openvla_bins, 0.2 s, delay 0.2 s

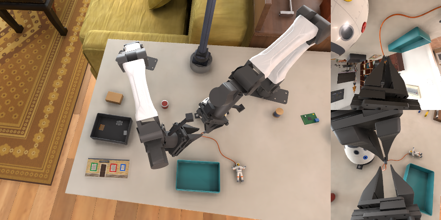R 118 81 860, 80 10 60, 36 71 -60, 24. L 158 74 876, -51 68 52, 35 72 -60, 8. Camera 944, -6 -40 -91

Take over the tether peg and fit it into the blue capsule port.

132 129 131 129 130 125 82 128 128 128 128 128 128 18
